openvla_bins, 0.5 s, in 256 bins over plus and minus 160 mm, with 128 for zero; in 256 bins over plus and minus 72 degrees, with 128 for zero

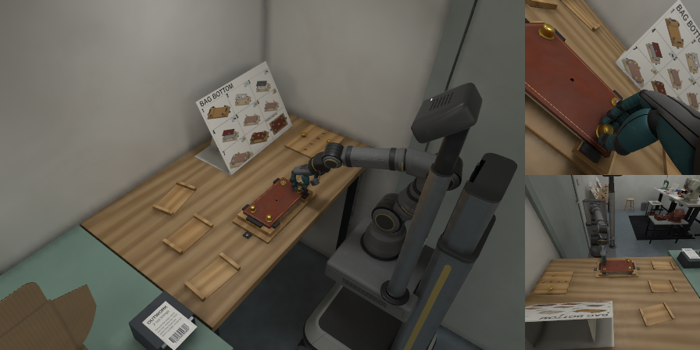R 129 45 1412, 0 76 65, -75 -43 50, 10, tips 12 28 104, 20 50 105, 5 51 105. Base. Camera 1006, 1 -76 -65

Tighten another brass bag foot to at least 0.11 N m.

127 128 128 127 200 191 0 128 128 128 128 128 128 128 128 128 128 128 128
